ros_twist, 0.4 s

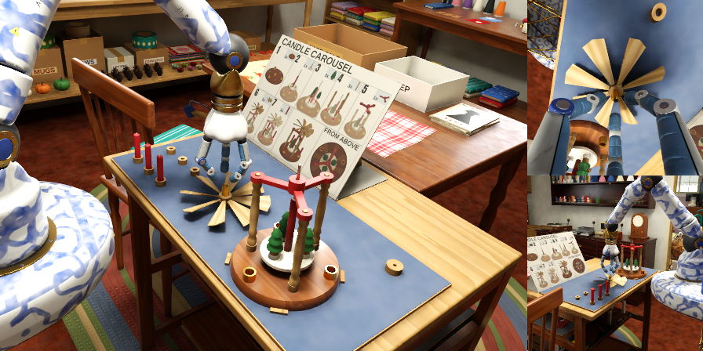R 484 92 94, 0 0 -100, 100 -2 0, 30, tips 0 -23 146, 20 11 147, -20 11 146. Base. Camera 82 -640 606, 48 70 -52, 85 -52 9

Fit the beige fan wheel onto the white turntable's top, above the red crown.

twist: {linear: {x: 0.003, y: -0.008, z: -0.078}, angular: {x: 0.01, y: 0.00, z: -0.01}}
gripper: {position: 0.031}
thumb: {thumb_x: 0.000, thumb_y: 0.000, thumb_z: 0.000}
index: {index_x: 0.000, index_y: 0.000, index_z: 0.000}
middle: {middle_x: 0.000, middle_y: 0.000, middle_z: 0.000}
cmd_vel: {linear: {x: 0.000, y: 0.000}, angular: {z: 0.000}}
